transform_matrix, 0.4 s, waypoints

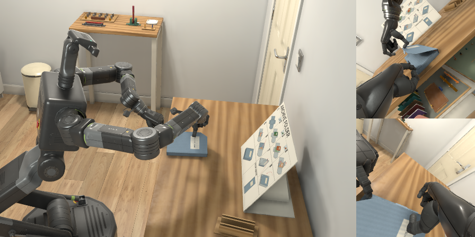R 622 -168 72, 7 11 -99, 48 87 13, 29, tips 16 17 107, 16 77 108, 6 44 74, -10 40 66, -22 39 60. L 469 -80 12, 19 -13 -97, -80 55 -23, 0, tips 33 -78 95, 29 -110 121, 5 -40 64, -10 -38 59, -22 -38 55. Base. Camera 10 -1590 1098, 29 80 -53, 95 -32 5
right matrix: -0.873 0.482 0.071 0.622 0.488 0.866 0.114 -0.168 -0.007 0.134 -0.991 0.072; gripper: 0.029; thumb: 0.016 0.017 0.107; index: 0.016 0.077 0.108; middle: 0.006 0.044 0.074; ring: -0.010 0.040 0.066; little: -0.022 0.039 0.060
left matrix: -0.569 -0.801 0.185 0.469 -0.822 0.553 -0.134 -0.080 0.005 -0.228 -0.974 0.012; gripper: 0.000; thumb: 0.033 -0.078 0.095; index: 0.029 -0.110 0.121; middle: 0.005 -0.040 0.064; ring: -0.010 -0.038 0.059; little: -0.022 -0.038 0.055
base: 0.000 0.000 0.000

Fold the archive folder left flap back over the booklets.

right matrix: -0.877 0.475 0.069 0.628 0.480 0.870 0.115 -0.154 -0.006 0.134 -0.991 0.046; thumb: 0.016 0.016 0.106; index: 0.016 0.077 0.107; ring: -0.010 0.040 0.067; little: -0.021 0.039 0.060
left matrix: -0.570 -0.805 0.166 0.468 -0.822 0.558 -0.115 -0.080 0.000 -0.202 -0.979 0.012; index: 0.028 -0.102 0.124; ring: -0.010 -0.037 0.060; little: -0.022 -0.037 0.055
